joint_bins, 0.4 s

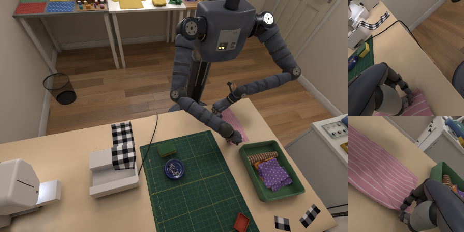R joints 37 18 -48 72 70 -68 -60, 523 -43 768, 0 0 -100, 3 100 0, 0, tips 16 39 123, 18 54 124, 7 45 64, -10 42 57, -22 41 51. L joints 57 28 -106 111 47 -37 4, 302 -36 769, 1 0 -100, 2 100 0, 0, tips 15 -39 123, 18 -54 124, 6 -44 64, -10 -42 57, -22 -41 51. Torso joints 728. Base. Camera 874 -573 1677, -54 23 -81, 28 96 8

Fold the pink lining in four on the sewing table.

128 128 128 128 128 128 128 48 127 113 130 125 143 130 128 127 132 128 127 132 129 127 133 128 128 128 128 128 128 128 48 127 143 130 126 113 130 128 128 134 128 129 131 128 129 133 128 128 128 128
